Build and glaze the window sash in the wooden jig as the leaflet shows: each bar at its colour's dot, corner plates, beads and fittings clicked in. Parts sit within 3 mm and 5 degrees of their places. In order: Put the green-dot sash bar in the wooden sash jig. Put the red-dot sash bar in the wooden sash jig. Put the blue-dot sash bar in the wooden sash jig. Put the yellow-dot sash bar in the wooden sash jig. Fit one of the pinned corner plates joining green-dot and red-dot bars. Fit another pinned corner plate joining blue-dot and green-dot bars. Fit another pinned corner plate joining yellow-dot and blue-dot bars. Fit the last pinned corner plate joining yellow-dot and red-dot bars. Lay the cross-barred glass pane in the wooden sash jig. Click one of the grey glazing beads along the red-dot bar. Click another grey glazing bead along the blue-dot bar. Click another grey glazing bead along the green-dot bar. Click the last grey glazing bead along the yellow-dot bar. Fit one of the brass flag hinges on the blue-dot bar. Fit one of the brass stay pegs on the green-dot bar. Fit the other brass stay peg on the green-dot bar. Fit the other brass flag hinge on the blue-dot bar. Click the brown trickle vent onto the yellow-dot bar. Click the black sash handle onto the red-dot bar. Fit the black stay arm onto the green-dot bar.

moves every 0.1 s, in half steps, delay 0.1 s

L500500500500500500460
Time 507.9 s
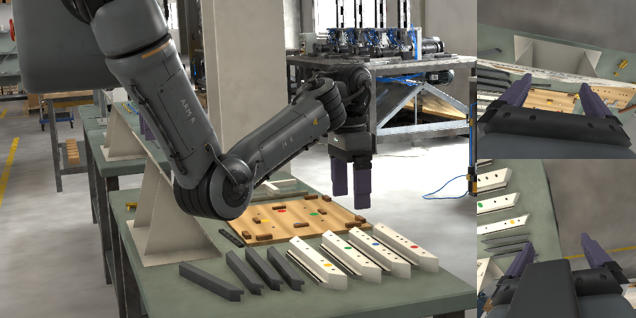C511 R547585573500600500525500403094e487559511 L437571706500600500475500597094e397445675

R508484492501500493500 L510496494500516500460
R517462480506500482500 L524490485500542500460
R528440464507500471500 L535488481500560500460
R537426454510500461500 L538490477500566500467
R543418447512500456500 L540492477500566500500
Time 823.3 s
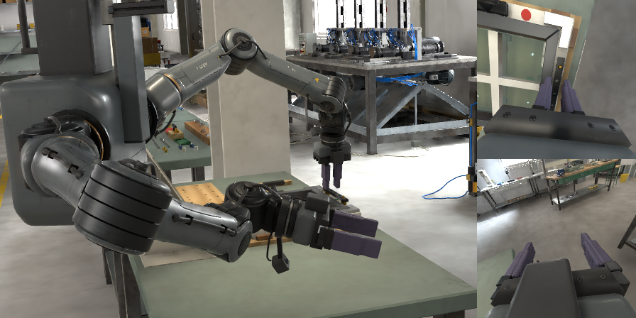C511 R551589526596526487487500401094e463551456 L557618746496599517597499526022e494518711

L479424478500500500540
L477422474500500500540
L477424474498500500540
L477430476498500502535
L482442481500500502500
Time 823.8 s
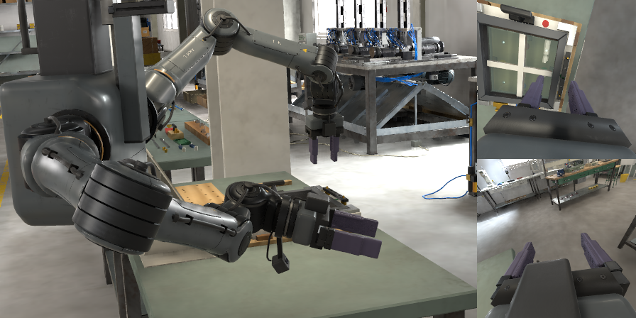C511 R551589526596526487487500401094e463551456 L552599740497599516597499526056e485507711

L487458486
L492476491
L497490496
hold
hold
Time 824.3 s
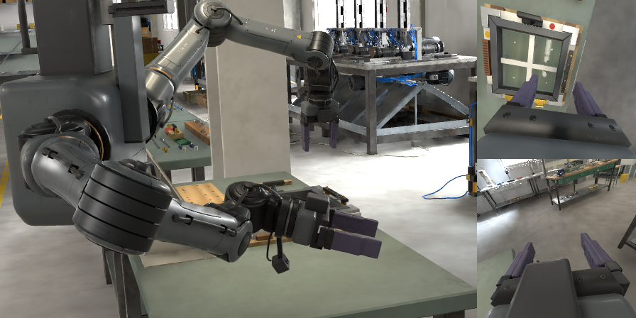C511 R551589526596526487487500401094e463551456 L550591737496599516597499526070e481501710

hold
hold
hold
hold
hold
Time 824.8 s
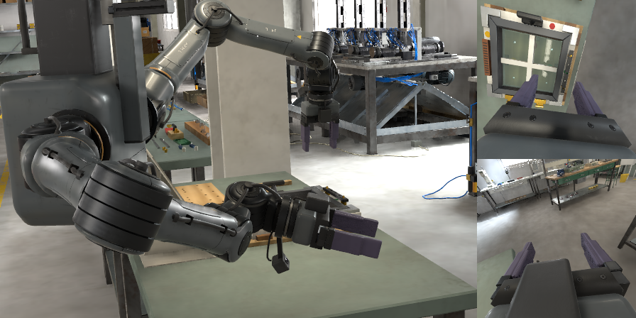C511 R551589526596526487487500401094e463551456 L550592737496599516597500526070e481502710

hold
hold
hold
hold
hold
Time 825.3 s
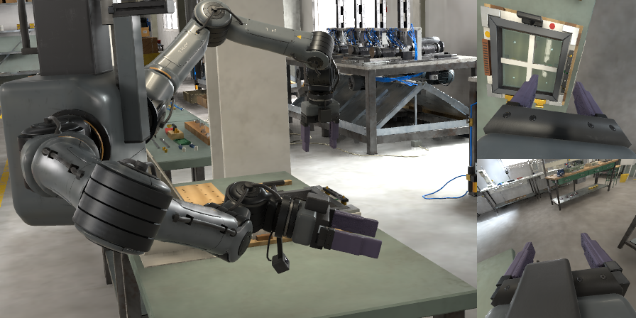C511 R551589526596526487487500401094e463551456 L550592737496599516597500526070e481502710

done
